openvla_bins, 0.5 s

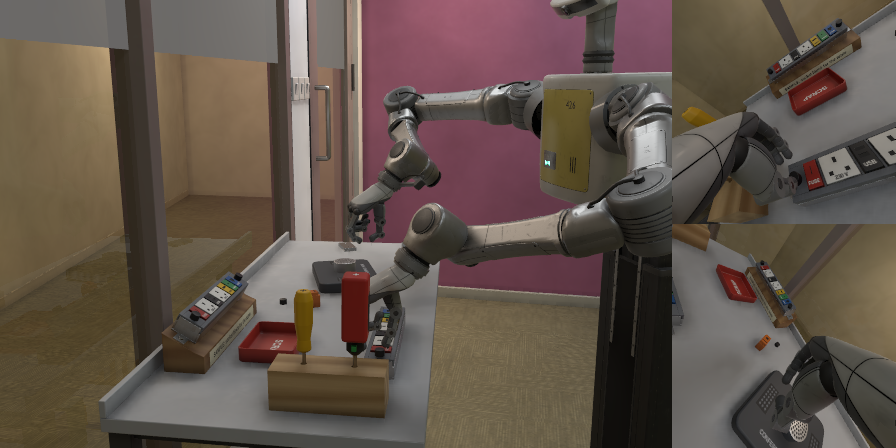R 74 43 1676, -3 94 33, -94 9 -34, 8, tips 17 33 122, 19 68 124, 7 47 80, -11 43 71. L 68 209 1204, 2 98 21, 100 -3 3, 26, tips 15 -30 134, 25 -71 135, 7 -72 135, -11 -43 71. Base. Camera 1325, -2 -98 -21

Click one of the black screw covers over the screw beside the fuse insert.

128 128 128 128 128 128 20 128 128 128 128 128 128 128 128 128 128 128 128 123 140 131 128 128 128 64 128 128 129 128 128 128 128 128 128 128 128 128 128 128 128
